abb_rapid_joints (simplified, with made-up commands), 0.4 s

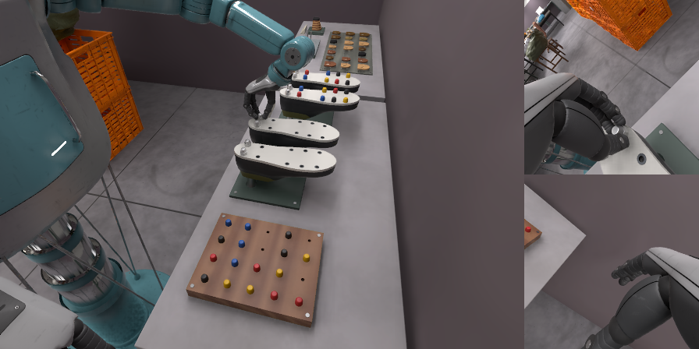R joints 29 34 -29 137 24 -107 46, 407 -196 240, 0 0 -100, 100 0 0, 96, tips 15 -12 123, 21 106 124, 4 106 125. L joints 67 61 -83 69 89 -106 -172, 356 492 122, 1 -1 -100, 100 -1 1, 9, tips 16 -34 124, 24 -58 125, 7 -58 125. Torso joints 402. Base. Camera 627 -218 586, -26 68 -68, 94 34 -1
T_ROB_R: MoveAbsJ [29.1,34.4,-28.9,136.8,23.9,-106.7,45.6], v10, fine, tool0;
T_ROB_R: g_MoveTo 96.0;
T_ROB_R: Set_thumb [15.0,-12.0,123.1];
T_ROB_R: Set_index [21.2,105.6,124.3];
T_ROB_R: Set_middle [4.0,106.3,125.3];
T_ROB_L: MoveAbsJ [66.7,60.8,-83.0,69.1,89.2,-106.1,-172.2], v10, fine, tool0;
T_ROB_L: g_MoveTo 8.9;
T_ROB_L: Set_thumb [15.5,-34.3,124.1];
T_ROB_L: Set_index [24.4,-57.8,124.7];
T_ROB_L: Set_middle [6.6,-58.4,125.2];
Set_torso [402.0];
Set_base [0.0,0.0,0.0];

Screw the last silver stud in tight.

T_ROB_R: MoveAbsJ [29.0,34.4,-28.8,136.9,24.0,-106.7,45.6], v10, fine, tool0;
T_ROB_L: MoveAbsJ [66.7,60.7,-83.3,69.5,88.8,-106.3,-171.9], v10, fine, tool0;
T_ROB_L: g_MoveTo 11.5;
T_ROB_L: Set_thumb [15.2,-33.2,124.0];
T_ROB_L: Set_index [24.6,-58.7,124.7];
T_ROB_L: Set_middle [6.5,-59.5,125.2];
Set_base [-0.1,0.0,0.0];
